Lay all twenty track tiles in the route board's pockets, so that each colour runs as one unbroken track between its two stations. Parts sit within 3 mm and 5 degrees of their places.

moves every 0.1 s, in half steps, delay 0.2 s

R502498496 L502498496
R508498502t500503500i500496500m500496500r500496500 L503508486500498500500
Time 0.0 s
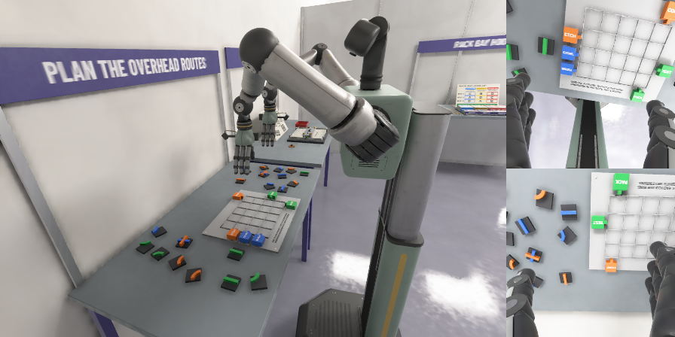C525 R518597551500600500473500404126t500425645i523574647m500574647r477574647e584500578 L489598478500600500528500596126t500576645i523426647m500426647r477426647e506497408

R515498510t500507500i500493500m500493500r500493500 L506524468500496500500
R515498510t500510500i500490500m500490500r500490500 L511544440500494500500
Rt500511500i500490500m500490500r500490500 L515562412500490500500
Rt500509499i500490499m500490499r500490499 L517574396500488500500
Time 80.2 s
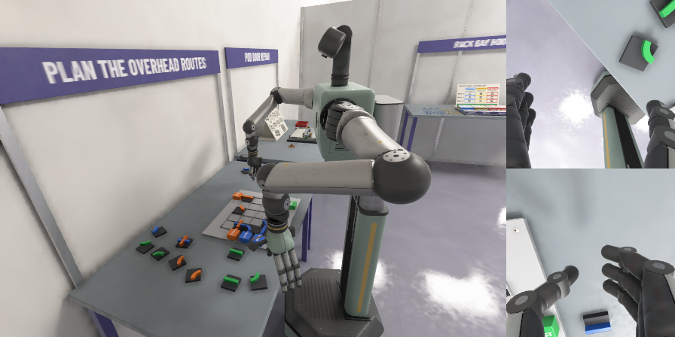C525 R494666590502600504543495590026t500477644i523521647m500521647r477521647e542553628 L512648387502600496463505593126t500576645i523426647m500426647r477426647e566555349

R528498612
R528500612502504499500
R528502612502504499500
R529502614500504500500
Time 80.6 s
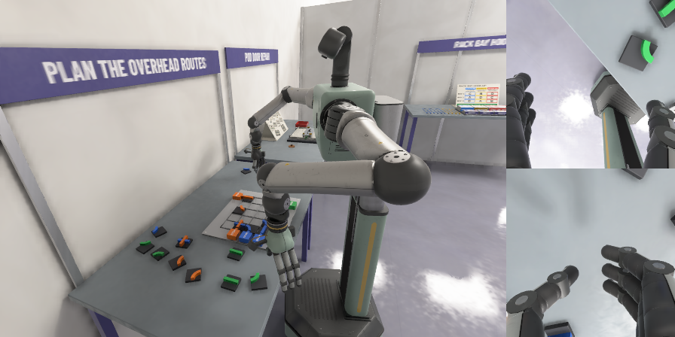C525 R500666614502600504546496589026t500477644i523521647m500521647r477521647e557554635 L512648387502600496463505593126t500576645i523426647m500426647r477426647e566556349

R528504612500504500500
R527508604503504501500e522498506
R519512574503504501500
R511510548
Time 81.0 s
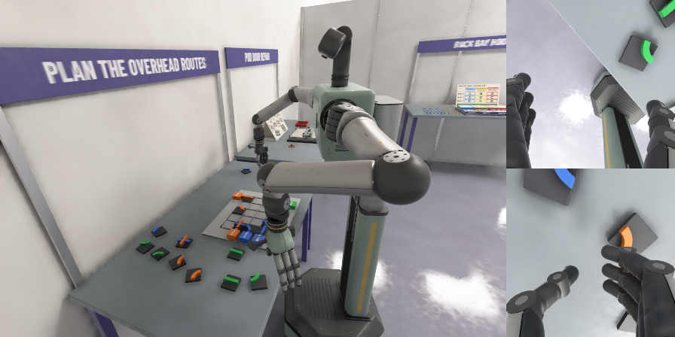C525 R506667639503600504549495587026t500477644i523521647m500521647r477521647e566554638 L512648387502600495463505593126t500576645i523426647m500426647r477426647e566555349

R506506519
hold
R502498499
hold
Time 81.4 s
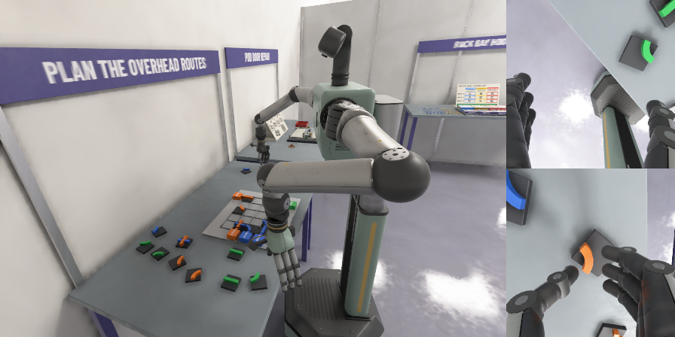C525 R508669648503600504550495587026t500477644i523521647m500521647r477521647e566554638 L512648387502600495463505593126t500576645i523426647m500426647r477426647e566555349

R502502499t500501501i500497500m500497500r500498500
R501520497t500504501i500494500m500495500r500495500
R499532498t500504500m500495500
R499530498t500505500i500494500m500494500r500495500
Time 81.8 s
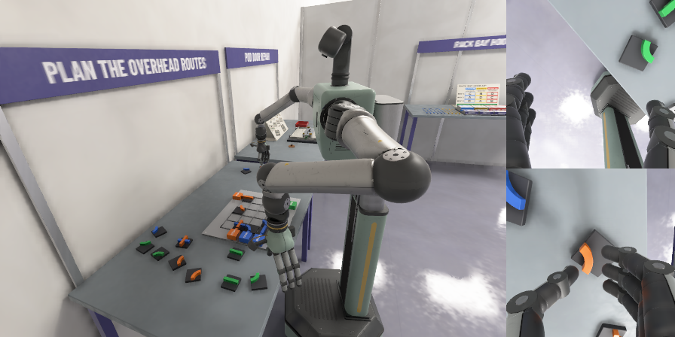C525 R508670648502600505550495587024t500477645i523520647m500520647r477520647e565555638 L512648387502600495463505593126t500576645i523426647m500426647r477426647e566555349

R501522497t500506500i500494500m500494500r500495500
R502514499i500494500m500494500r500495500
R504508500t500505500i500494500m500494500r500495500
R502504499i500494500m500494500r500495500
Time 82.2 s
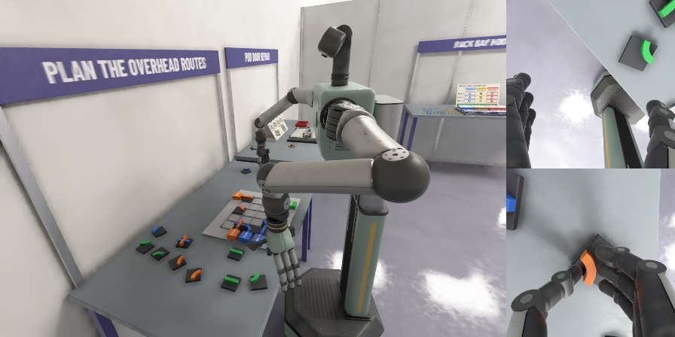C525 R507676648503600505550495587012t500483645i523513647m500513647r477514647e562557637 L511648387502600495463505593126t500576645i523426647m500426647r477426647e566555349

Rt500500499i500494500m500499499r500495500
Rr500495500
Rr500495500
Rt500507498i500497498m500493498r500498499
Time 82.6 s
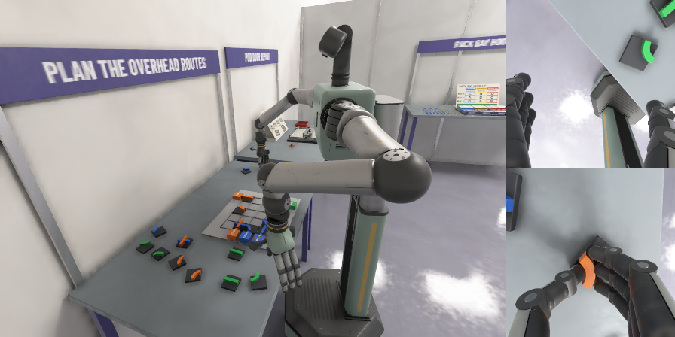C525 R507677647502600505550495587009t500485645i523506647m500512648r477509647e562557637 L512648387502600495463505593126t500576645i523426647m500426647r477426647e566555349

Rt500515494i500493496m500488496r500494496
Rt500523489i500489494m500484494r500491494
Rt500522490r500491495
Rt500521490
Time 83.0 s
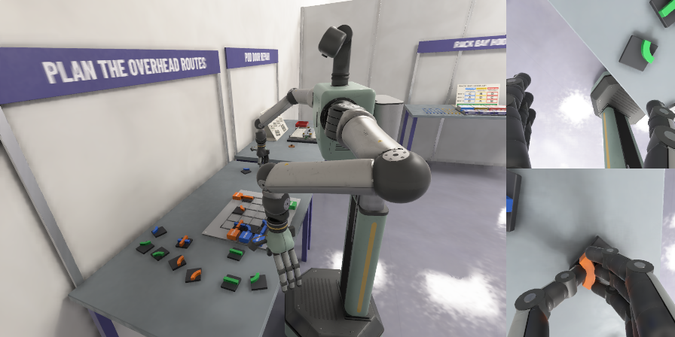C525 R507677647502600505550495587006t500487644i523503646m500511647r477505645e562557637 L512648387502600495463505593126t500576645i523426647m500426647r477426647e566555349

hold
R504498500m500484494
R504492500
R502480499
R500462500
R501450493
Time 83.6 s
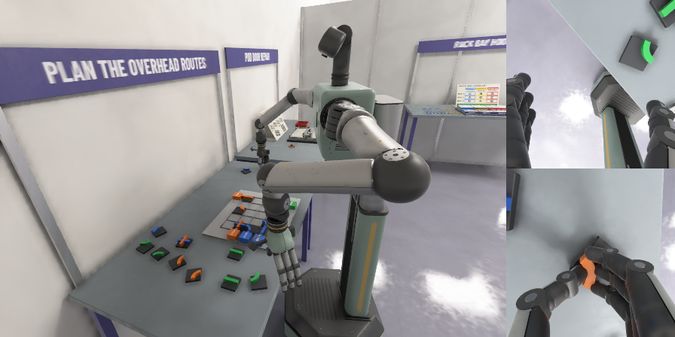C525 R507676648502600505550495587006t500487644i523503646m500511647r477505645e563556637 L512648387502600495463505593126t500576645i523426647m500426647r477426647e566555349

R500452472500504500500
R495460446500508500500
R491474413499514498500
R488484390499518498500
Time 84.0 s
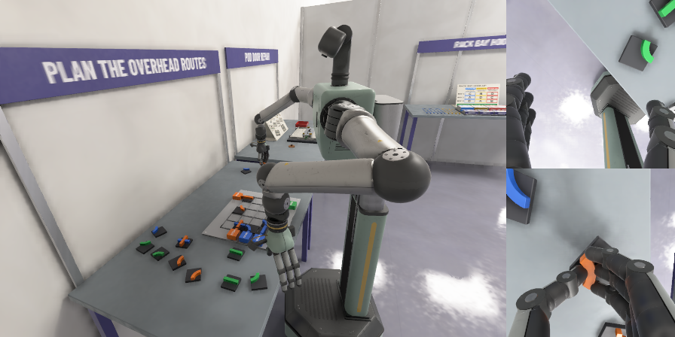C525 R507667644502600505551495586006t500487644i523503646m500511647r477505645e567554638 L512648387502600495463505593126t500576645i523426647m500426647r477426647e566555349

R486492380500520500500e462494492
R487496378500520500500e454496486
R488498380500520500500e443502482
R488500380500520500500e435502477
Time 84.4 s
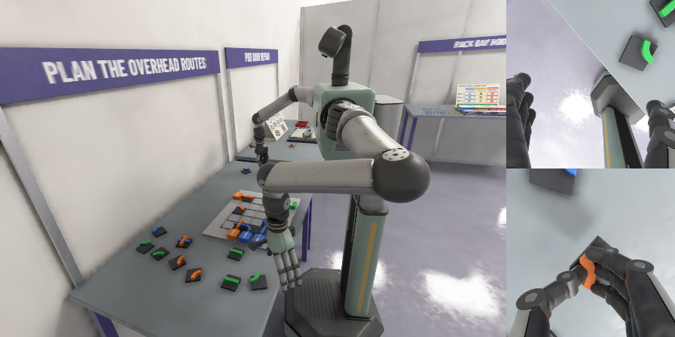C525 R504664617503600504564495577006t500488644i523503646m500511647r477505645e560553636 L512648387502600495463505593126t500576645i523426647m500426647r477426647e566555349

R489500382498520501500e430502472
R487498382498520501500
R488498380500520500500
R489498382500520500500
